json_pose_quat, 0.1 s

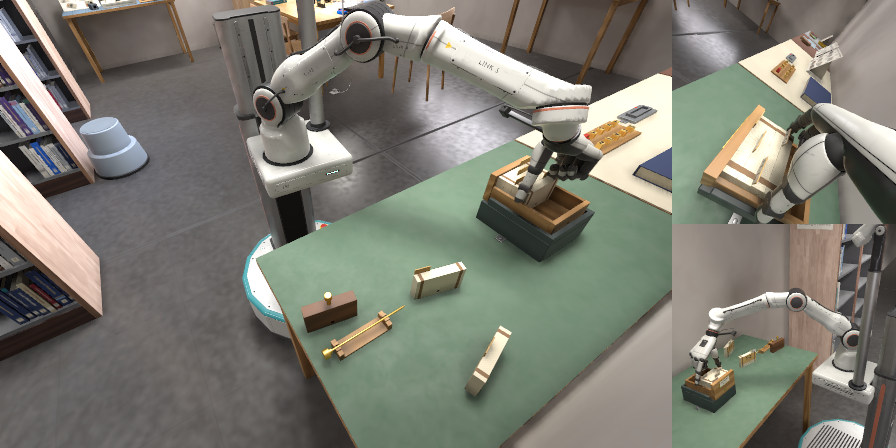R 585 541 949, 0 0 -100, -13 99 0, 99, tips 21 -16 175, 22 148 176, 9 61 105, -14 57 94, -30 55 85. Base. Camera 993 -193 1492, -67 25 -70, 40 91 -6
{"arm": {"position": [0.585, 0.541, 0.949], "rotation": [0.002, 0.063, -0.998, 0.001], "gripper": 0.099, "thumb": [0.021, -0.016, 0.175], "index": [0.022, 0.148, 0.176], "middle": [0.009, 0.061, 0.105], "ring": [-0.014, 0.057, 0.094], "little": [-0.030, 0.055, 0.085]}, "base": [0.000, 0.000, 0.000]}

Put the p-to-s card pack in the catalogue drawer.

{"arm": {"position": [0.584, 0.541, 0.957], "gripper": 0.100, "middle": [0.009, 0.061, 0.106], "little": [-0.030, 0.056, 0.085]}}
